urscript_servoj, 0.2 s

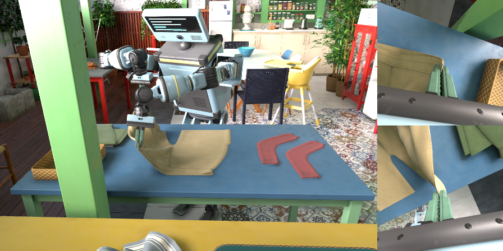R joints 125 24 -82 104 109 -102 71, 416 -71 236, -16 -2 -99, 20 -98 -1, 2. L joints 122 12 -105 51 -96 69 -105, 732 148 134, 38 10 -92, 51 -85 12, 3. Torso joints 405. Base. Camera 1543 896 663, -79 -49 -38, -52 85 -2
servoj([2.1856, 0.4237, -1.4293, 1.8235, 1.9090, -1.7729, 1.2479]) # right
rq_move(250) # right
servoj([2.1312, 0.2043, -1.8365, 0.8934, -1.6840, 1.2055, -1.8262]) # left
rq_move(247) # left
set_torso([0.405])
set_base([0.000, 0.000, 0.0000])

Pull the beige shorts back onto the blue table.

servoj([2.2457, 0.4311, -1.4461, 1.8682, 1.9566, -1.7641, 1.1726]) # right
rq_move(255) # right
servoj([2.1416, 0.2279, -1.8348, 0.9211, -1.6820, 1.2075, -1.8319]) # left
rq_move(255) # left
set_torso([0.406])
